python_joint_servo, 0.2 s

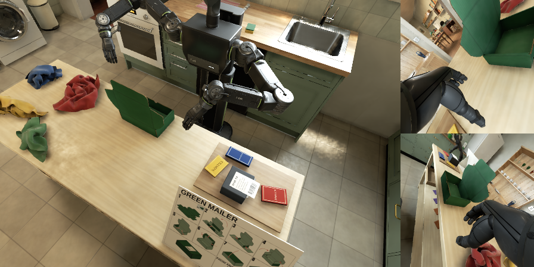R joints 64 119 -74 107 143 -60 -74, 312 -478 1002, 9 10 -99, 67 73 14, 35, tips 12 15 105, 18 63 105, 4 63 105, -11 63 102, -23 66 92. L joints 74 57 -70 127 65 -70 37, 464 134 977, 0 0 -100, -84 54 0, 81, tips 13 9 104, 18 -88 105, 4 -88 105, -10 -88 103, -23 -87 87. Torso joints 690. Base. Camera 1031 438 1769, -53 -25 -81, -48 88 5
right.servo_j([1.114, 2.078, -1.292, 1.874, 2.504, -1.054, -1.296])
right.gripper.move(0.035)
right.move_thumb(0.012, 0.015, 0.105)
right.move_index(0.018, 0.063, 0.105)
right.move_middle(0.004, 0.063, 0.105)
right.move_ring(-0.011, 0.063, 0.102)
right.move_little(-0.023, 0.066, 0.092)
left.servo_j([1.286, 1.000, -1.229, 2.219, 1.129, -1.214, 0.650])
left.gripper.move(0.081)
left.move_thumb(0.013, 0.009, 0.104)
left.move_index(0.018, -0.088, 0.105)
left.move_middle(0.004, -0.088, 0.105)
left.move_ring(-0.010, -0.088, 0.103)
left.move_little(-0.023, -0.087, 0.087)
torso.move(0.690)
base.move(0.000, 0.000, 0.000)

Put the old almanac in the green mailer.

right.servo_j([1.114, 2.080, -1.291, 1.877, 2.504, -1.053, -1.295])
right.move_index(0.018, 0.063, 0.106)
right.move_middle(0.004, 0.064, 0.105)
right.move_ring(-0.011, 0.064, 0.103)
left.servo_j([1.263, 1.122, -1.206, 2.225, 1.148, -1.185, 0.635])
left.move_thumb(0.013, 0.010, 0.104)
left.move_index(0.018, -0.090, 0.104)
left.move_middle(0.004, -0.090, 0.105)
left.move_ring(-0.010, -0.090, 0.103)
left.move_little(-0.024, -0.087, 0.086)
